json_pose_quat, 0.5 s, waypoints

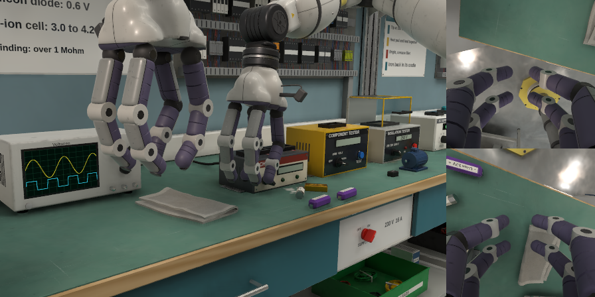R 527 -418 883, 7 15 -99, 44 88 17, 43, tips 29 -34 235, 29 34 234, -29 34 234, -29 -34 234. L 671 -73 986, 0 0 -100, -52 -86 0, 31, tips 29 28 235, 29 -28 235, -29 -28 235, -29 28 235. Camera 535 567 1103, 6 -98 -16, -100 -6 1
{"right": {"position": [0.527, -0.418, 0.883], "rotation": [0.017, 0.226, 0.971, 0.081], "gripper": 0.043, "thumb": [0.029, -0.034, 0.235], "index": [0.029, 0.034, 0.234], "middle": [-0.029, 0.034, 0.234], "ring": [-0.029, -0.034, 0.234]}, "left": {"position": [0.671, -0.073, 0.986], "rotation": [0.002, 0.963, -0.268, 0.000], "gripper": 0.031, "thumb": [0.029, 0.028, 0.235], "index": [0.029, -0.028, 0.235], "middle": [-0.029, -0.028, 0.235], "ring": [-0.029, 0.028, 0.235]}}

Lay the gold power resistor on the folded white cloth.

{"right": {"position": [0.407, -0.467, 0.890], "rotation": [-0.023, 0.162, 0.985, 0.046], "gripper": 0.040, "thumb": [0.029, -0.032, 0.235], "index": [0.029, 0.032, 0.234], "middle": [-0.029, 0.032, 0.234], "ring": [-0.029, -0.032, 0.234]}, "left": {"rotation": [0.000, 0.963, -0.268, 0.000], "thumb": [0.029, 0.029, 0.235]}}
